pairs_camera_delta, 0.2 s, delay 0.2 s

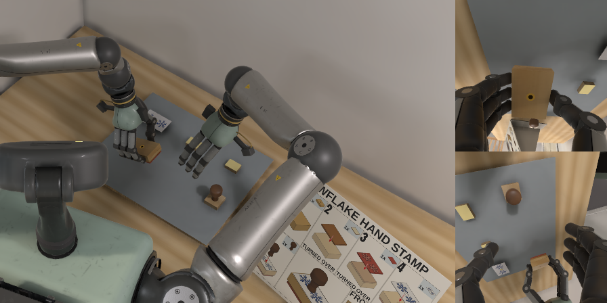R -56 11 1820, -41 61 68, -56 43 -71, 96, tips 0 -58 145, 23 56 147, 0 56 147, -23 56 147. L -213 -11 1906, 21 75 63, 53 -63 57, 47, tips 0 32 145, 23 -32 147, 0 -32 147, -23 -33 146. Base. Camera 1603, 10 -62 -78

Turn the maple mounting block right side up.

R: position x=+33 y=+24 z=+1 rotation rx=+7.1 ry=+3.2 rz=-22.6 grip=+1 thumb thumb_x=+0 thumb_y=+0 thumb_z=+0 index index_x=+0 index_y=+0 index_z=+0 middle middle_x=+0 middle_y=+0 middle_z=+0 ring ring_x=+0 ring_y=+0 ring_z=+0 | L: position x=+11 y=+37 z=+27 rotation rx=+12.1 ry=-13.2 rz=+12.1 grip=-15 thumb thumb_x=+0 thumb_y=-15 thumb_z=-4 index index_x=+0 index_y=+10 index_z=-1 middle middle_x=+0 middle_y=+9 middle_z=-2 ring ring_x=+0 ring_y=+9 ring_z=-2 | base forward=+0 left=+0 turn_left=+0.0
